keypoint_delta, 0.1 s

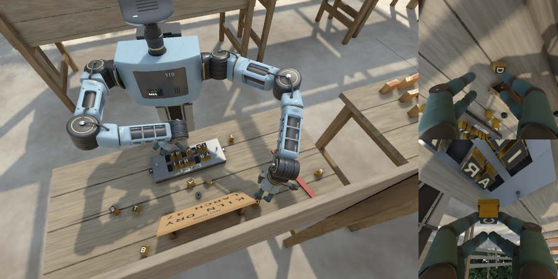R -232 813 502, -50 83 23, -42 0 -91, 23, tips 19 -19 131, 19 20 131, -19 8 127, -19 -8 127. L 206 820 292, -12 99 4, -32 0 -95, 42, tips 19 29 131, 19 -29 131, -19 -29 131, -19 29 131. Base. Camera 1791, -1 84 55, 100 1 0

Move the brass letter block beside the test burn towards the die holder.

R555499529471501430509501451t500507497i500487496m500500500r500500499 L513528465484498500494499505t500500500i500500500m500500500r500500500 B500500500
